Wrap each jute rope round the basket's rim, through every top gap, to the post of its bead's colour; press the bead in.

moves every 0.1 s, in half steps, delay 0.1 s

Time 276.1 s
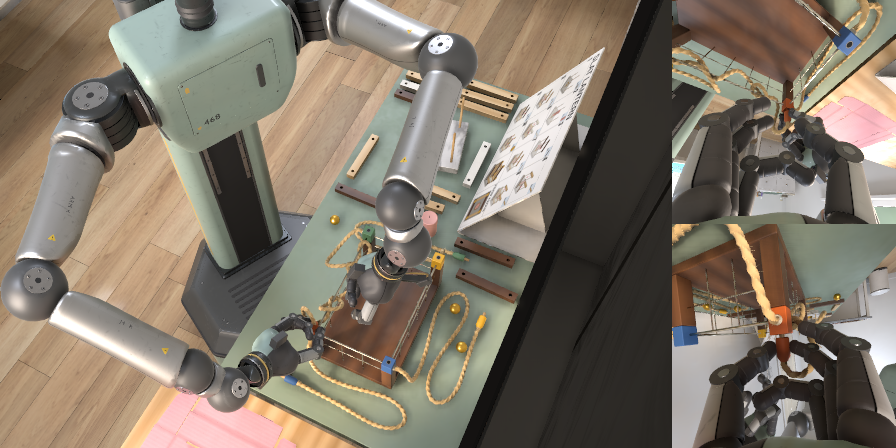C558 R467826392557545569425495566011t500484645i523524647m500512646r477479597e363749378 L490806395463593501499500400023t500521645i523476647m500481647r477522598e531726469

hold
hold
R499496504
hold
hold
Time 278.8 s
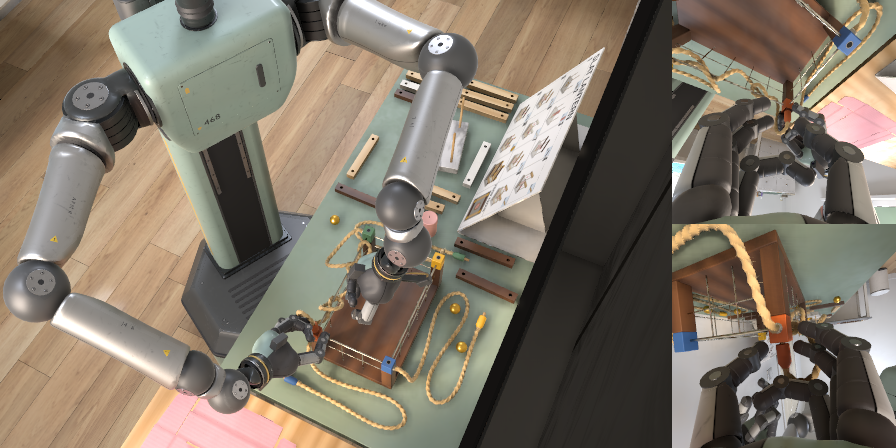C558 R466828392557545569425495566028t500473646i523524647m500519645r477479597e363750378 L490806395463593501499500400023t500521645i523476647m500481647r477522598e531726469

Rt500504499m500500501
hold
hold
R490488491t500501500
R481478478
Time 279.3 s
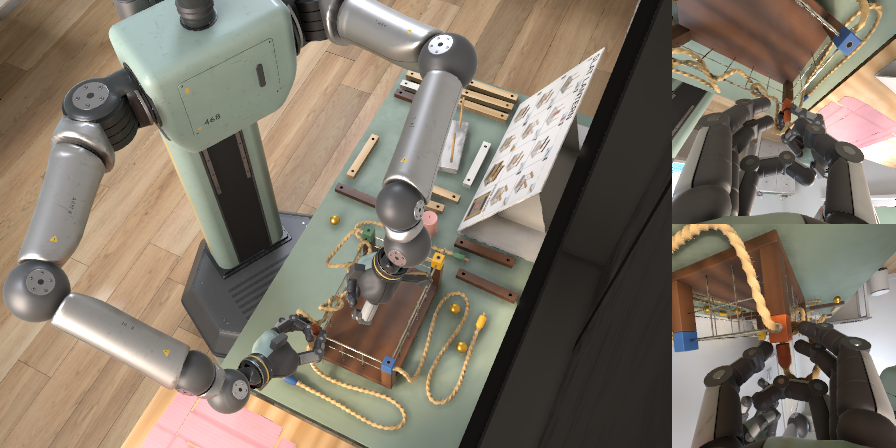C558 R466827391557545569425495566024t500478645i523524647m500520647r477479597e363750378 L490806395463593501499500400023t500521645i523476647m500481647r477522598e531726469

R476472473
R479474478
R487484488
hold
R501498502
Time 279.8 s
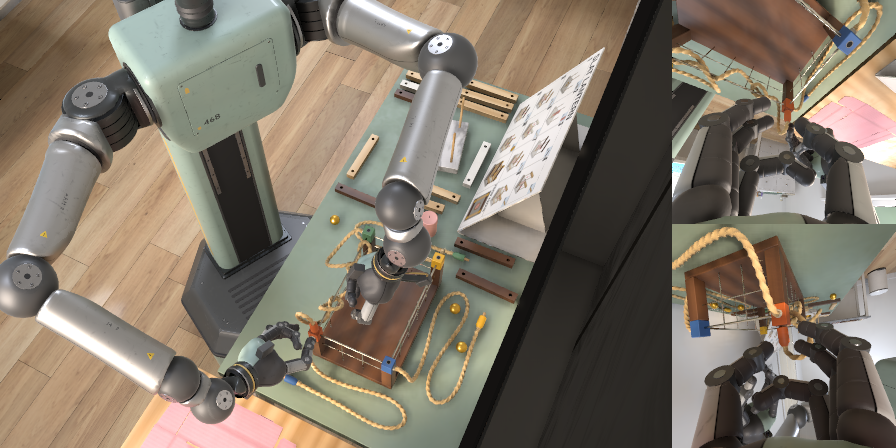C558 R461823386557545569425495566023t500479645i523524647m500520647r477479597e360747378 L490806395463593501499500400023t500521645i523476647m500481647r477522598e531726469

hold
hold
hold
Lt500495501i500504500m500503500
hold
